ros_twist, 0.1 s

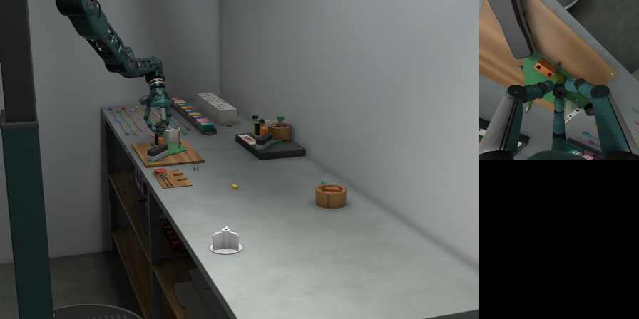R 394 348 897, 0 0 -100, -12 99 0, 23, tips 0 -19 152, 17 10 152, -18 11 152. Base. Camera -117 -2298 1526, 29 92 -27, 95 -30 0

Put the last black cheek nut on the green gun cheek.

twist: {linear: {x: 0.004, y: 0.000, z: 0.004}, angular: {x: 0.04, y: 0.00, z: 1.86}}
gripper: {position: 0.025}
thumb: {thumb_x: 0.000, thumb_y: 0.000, thumb_z: 0.000}
index: {index_x: 0.000, index_y: 0.000, index_z: 0.000}
middle: {middle_x: 0.000, middle_y: 0.000, middle_z: 0.000}
cmd_vel: {linear: {x: 0.000, y: 0.000}, angular: {z: 0.00}}
